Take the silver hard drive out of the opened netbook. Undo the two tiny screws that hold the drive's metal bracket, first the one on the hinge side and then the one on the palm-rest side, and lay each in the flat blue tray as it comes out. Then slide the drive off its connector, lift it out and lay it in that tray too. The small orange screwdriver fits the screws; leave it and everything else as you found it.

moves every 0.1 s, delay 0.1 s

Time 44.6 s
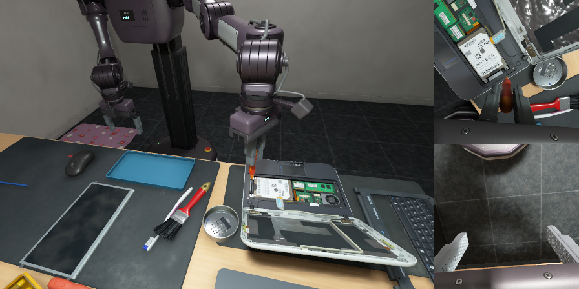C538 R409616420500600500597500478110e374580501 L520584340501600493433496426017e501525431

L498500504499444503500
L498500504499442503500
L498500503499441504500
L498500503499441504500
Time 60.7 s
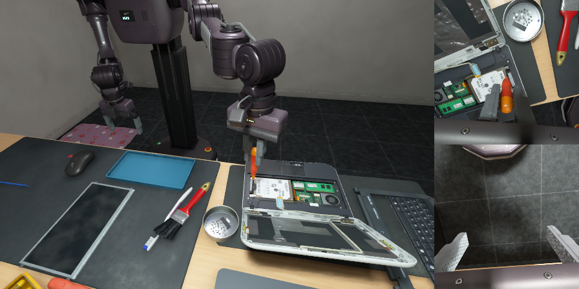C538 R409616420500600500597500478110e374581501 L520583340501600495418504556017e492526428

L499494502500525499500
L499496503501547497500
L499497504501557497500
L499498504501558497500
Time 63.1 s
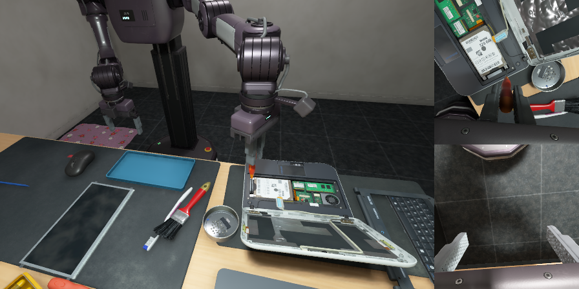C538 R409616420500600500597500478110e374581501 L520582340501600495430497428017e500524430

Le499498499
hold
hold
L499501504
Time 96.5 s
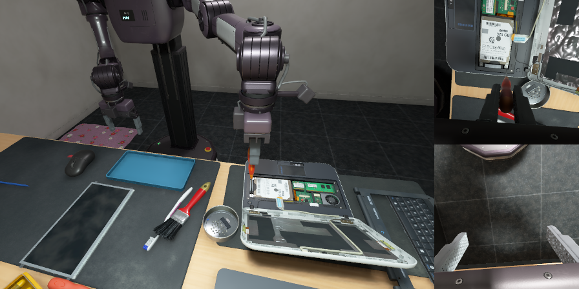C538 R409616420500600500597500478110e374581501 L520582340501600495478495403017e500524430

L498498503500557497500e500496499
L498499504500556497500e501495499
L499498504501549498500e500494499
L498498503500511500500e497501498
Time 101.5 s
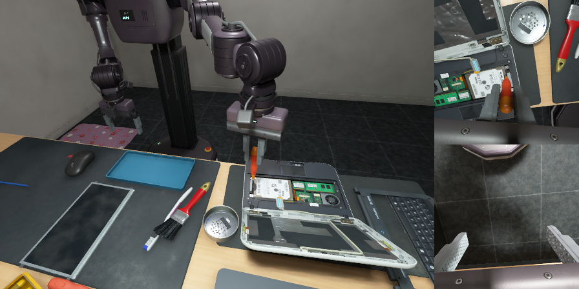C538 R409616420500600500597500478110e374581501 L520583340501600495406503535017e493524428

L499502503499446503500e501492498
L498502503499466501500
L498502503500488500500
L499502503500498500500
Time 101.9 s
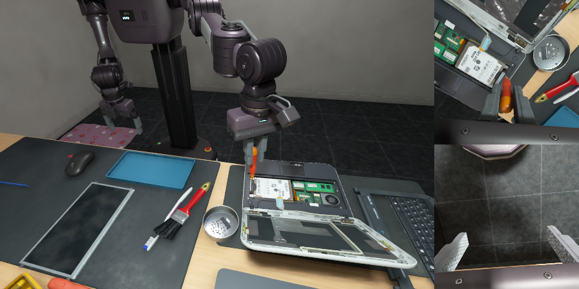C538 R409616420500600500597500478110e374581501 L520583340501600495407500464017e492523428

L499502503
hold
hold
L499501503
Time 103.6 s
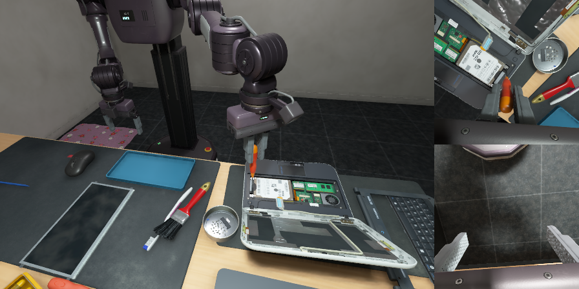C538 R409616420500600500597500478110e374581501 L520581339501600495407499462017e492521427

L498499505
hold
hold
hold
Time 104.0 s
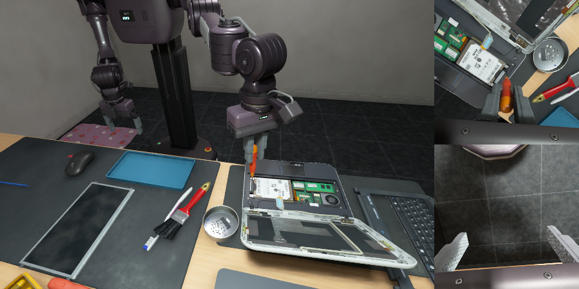C538 R409616420500600500597500478110e374581501 L520581340501600495407499462017e492523428

L498499504
L498501504500504500500
L499501504500524499500
L499499504500545498500
L499499504501555497500
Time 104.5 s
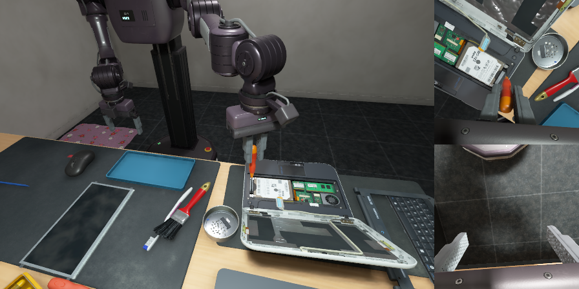C538 R409616420500600500597500478110e374581501 L520582340501600495403500477017e492524428

L499499504501556497500
L499498504501556498500
L499498504500556498500
L498498503500556498500
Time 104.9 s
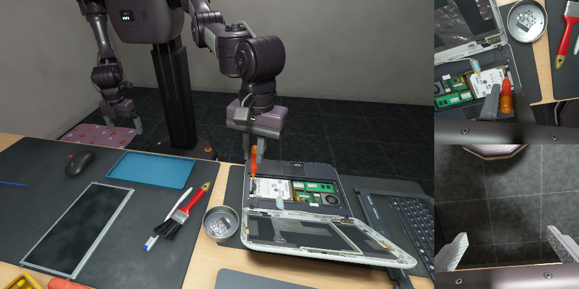C538 R409616420500600500597500478110e374581501 L520582340501600496419504558017e494531430

L498499503501556497500e510490500
L499498503501556497500
L499498503501556498500
L498498503501556498500
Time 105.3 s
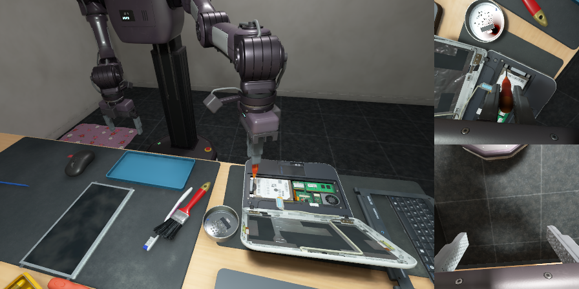C538 R409616420500600500597500478110e374581501 L520582340502600495491505599017e498530431

L499498504500557498500e506483498
L499498504501556498500e502491500
L499498504501556497500e499497499
L498499504501557497500e499498500
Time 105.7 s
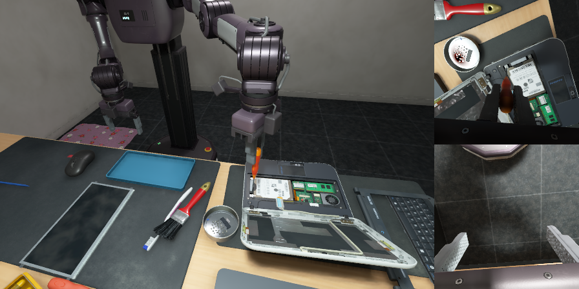C538 R409616420500600500597500478110e374581501 L520582340501600495570503571017e500524430

L499499504501556497500e499498499
L499498503500556497500e499497498
L499498503500556497500e499498499
L498498503501557497500e498496499
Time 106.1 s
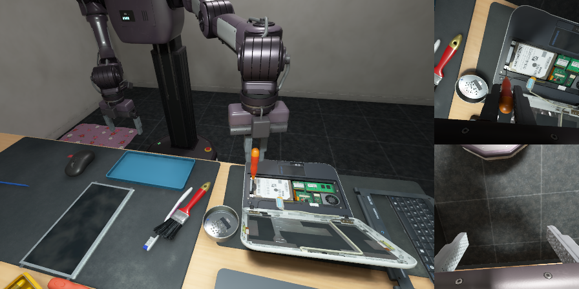C538 R409616420500600500597500478110e374581501 L520582340501600495600499494017e500524430

L498498503501557497500e498499500
L498498503500557497500e500499500
L498498504500557497500e501498500
L499498504501556497500e498499499
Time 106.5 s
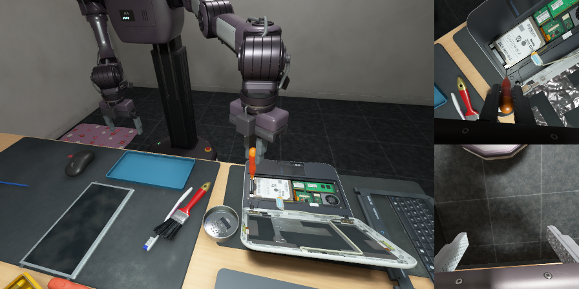C538 R409616420500600500597500478110e374581501 L520582340501600495560496420017e500524430

L499498503501557497500e498497499
L497499503500557497500e499498499
L498498503500557497500e500498500
L499498503500557497500e499500499
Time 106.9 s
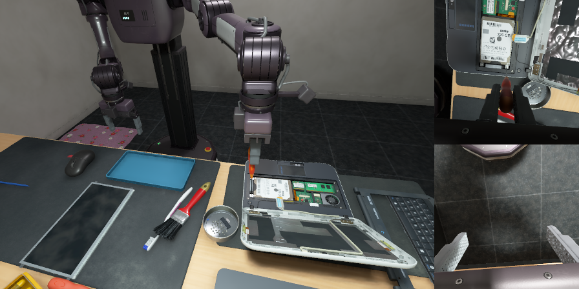C538 R409616420500600500597500478110e374580501 L520582340501600495478496403017e500524430

L498498504501556497500e499498499
L498498504501557497500e500494499
L498498503500549498500e500495499
L498498503500511500500
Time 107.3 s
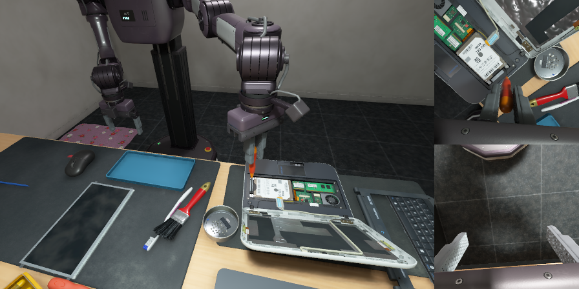C538 R409616420500600500597500478110e374581501 L520582340502600495411499454017e500523430

L498499504499471501500
L498498504499453502500e493517501
L499499504499449503500e492514499
L498498503499449502500e493507499
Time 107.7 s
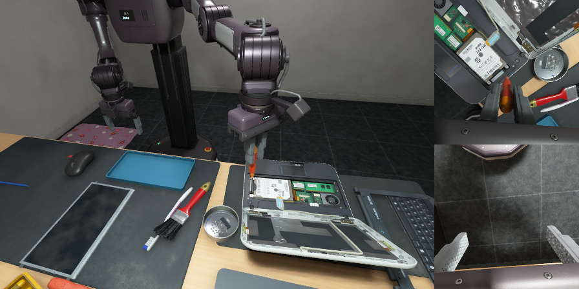C538 R409616420500600500597500478110e374580501 L520582340501600495424497436017e499528431

L499499504500449502500
L499499504500449502500
L499499503499453502500
L498498503499471501500
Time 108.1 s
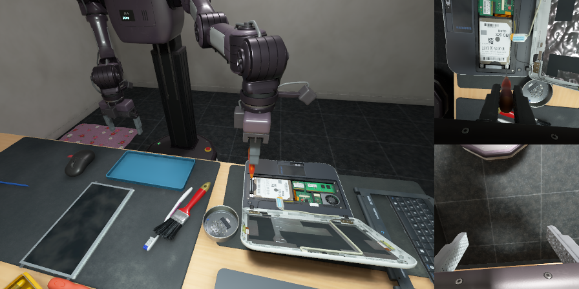C538 R409616420500600500597500478110e374581501 L520582340501600495492495400017e496532431

hold
hold
hold
hold
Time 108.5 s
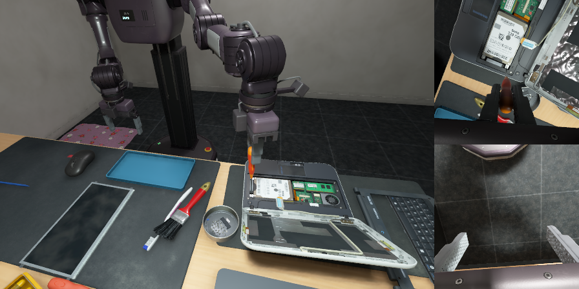C538 R409616420500600500597500478110e374581501 L520582340501600495517495402017e495532431

L499498502
L499498501
hold
hold
hold
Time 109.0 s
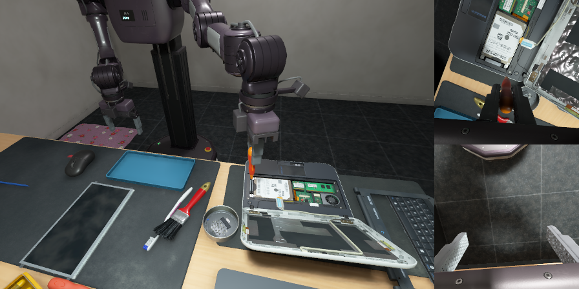C538 R409616420500600500597500478110e374581501 L520582339501600495517495402017e495531430

L499500504
L499502504
L498503504
L498503503500498500500
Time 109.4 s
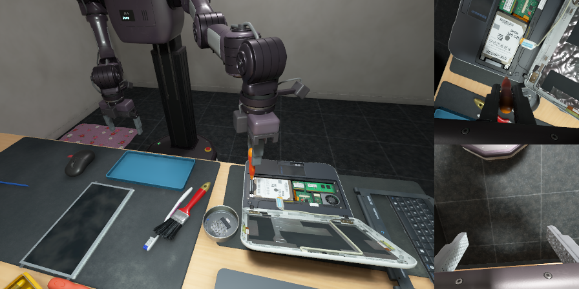C538 R409616420500600500597500478110e374581501 L520583340501600495517495402017e495531431

L498501503500486501500
L499502503500473501500
L499502502500464502500
L499502502499458502500
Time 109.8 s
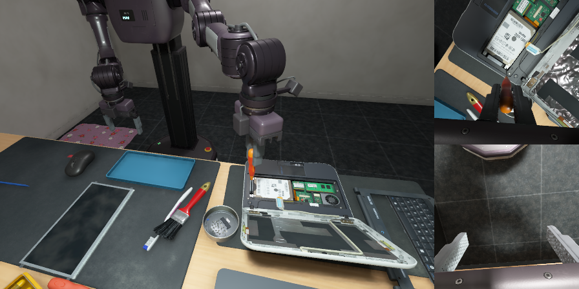C538 R409616420500600500597500478110e374580501 L520583340501600495543495410017e494530430

L499502503499452502500
L499501503499448502500e496490497
L499501503499445503500e500494498
L499501503499443503500e501497499
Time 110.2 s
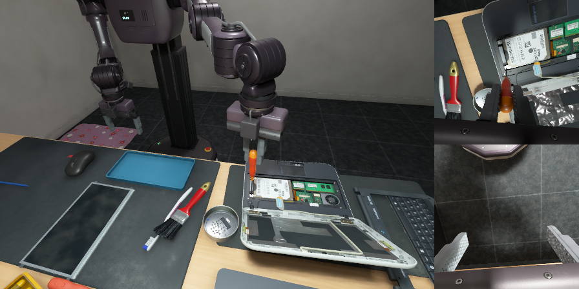C538 R409616420500600500597500478110e374581501 L520583340502600495593497462017e493525428

L499502503499442503500e500497500
L499502503499442503500e500497500
L499502503499442503500e499499501
L499502503499442503500e499500501
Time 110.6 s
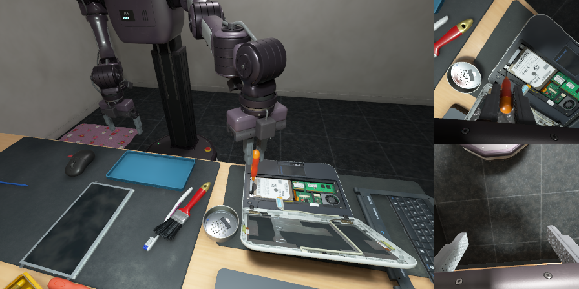C538 R409616420500600500597500478110e374581501 L520583340501600495589501546017e493525428

L499502503499442503500e501500500
L499502503499441503500e500499500
L499502503499441503500e500498500
L498502503499442503500e499499500
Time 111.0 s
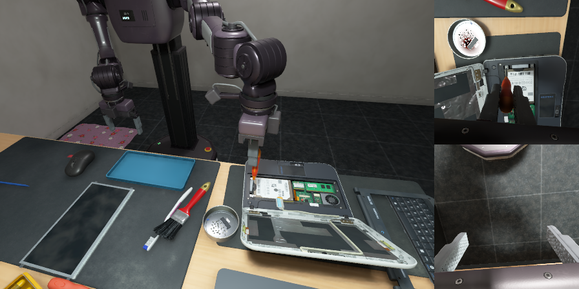C538 R409616420500600500597500478110e374581501 L520583340501600495520504598017e493525428

L498502503499442503500e499499500
L498502503499442503500e500499500
L499502503499442503500e501498500
L499502503499442503500e501498500
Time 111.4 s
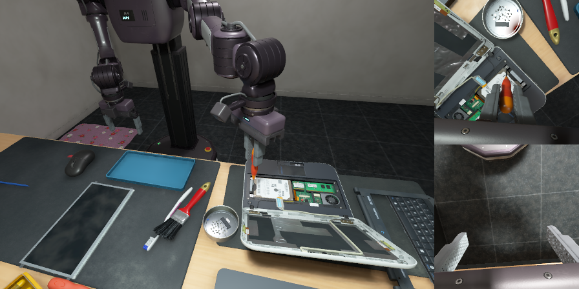C538 R409616420500600500597500478110e374581501 L520583340501600495438505578017e492525428

L499502503499442503500e500498500
L499502503499442503500e500498500
L499502503499442503500e501496499
L499502503499446503500
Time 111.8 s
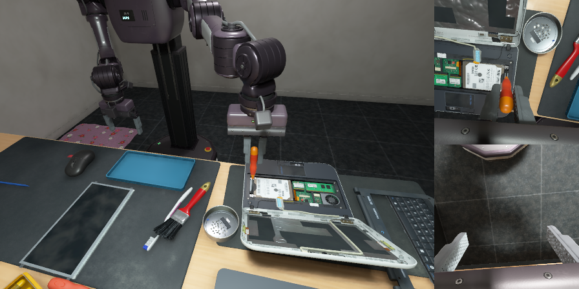C538 R409616420500600500597500478110e374581501 L520583340502600495400502502017e493524428

L499502503499466502500
hold
L499502503500498500500
hold
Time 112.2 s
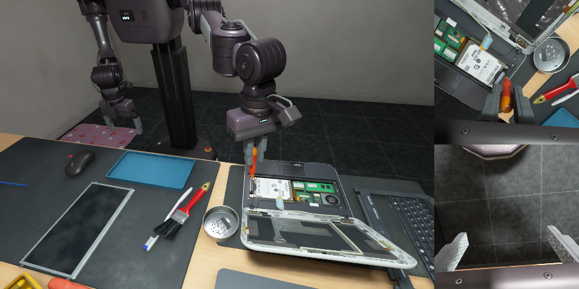C538 R409616420500600500597500478110e374581501 L520583340501600495407500462017e492521427

hold
L499501503
L499500503
L499498503
L499496503e500505501
L498495503e499504501
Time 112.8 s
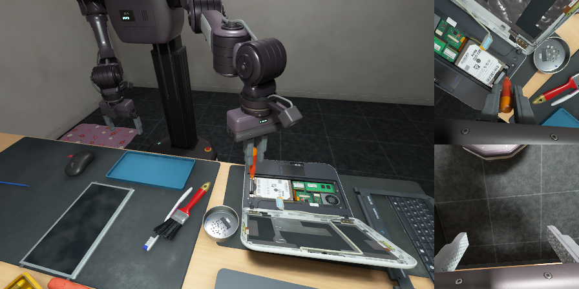C538 R409616420500600500597500478110e374581501 L520583339501600496407500462017e493520427

L498494504e500500500
L498494505e499498500
L499496505
L499497504
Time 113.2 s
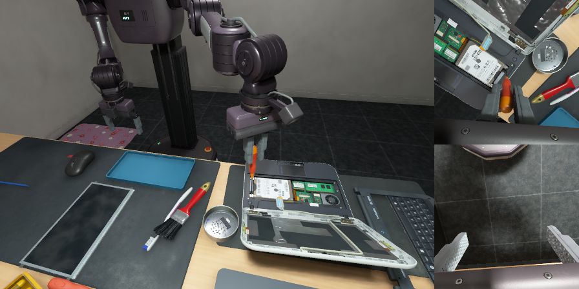C538 R409616420500600500597500478110e374581501 L520581339501600495407499462017e492522428

hold
hold
hold
hold
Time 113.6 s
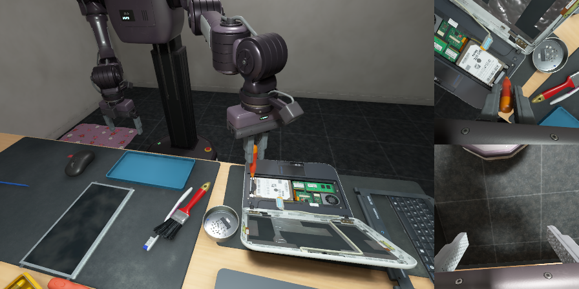C538 R409616420500600500597500478110e374581501 L520581339501600495407499462017e492522428

L498499505
hold
L498498505
hold
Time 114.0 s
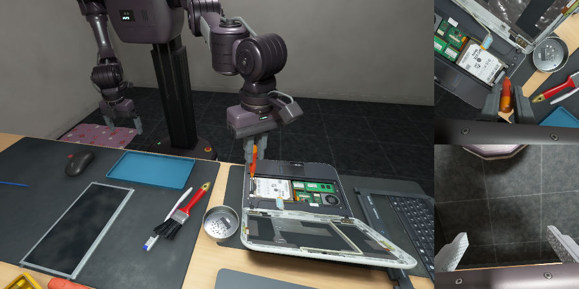C538 R409616420500600500597500478110e374581501 L520581340501600495407499462017e492522428

hold
hold
hold
hold
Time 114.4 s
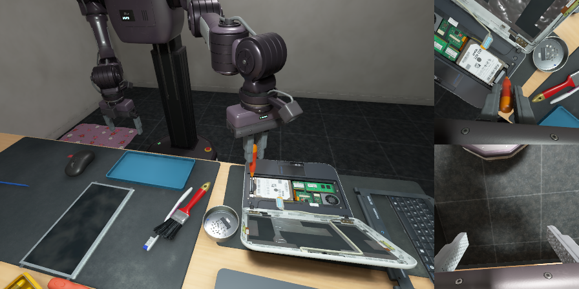C538 R409616420500600500597500478110e374581501 L520581340501600495407499462017e492523428

hold
hold
hold
hold
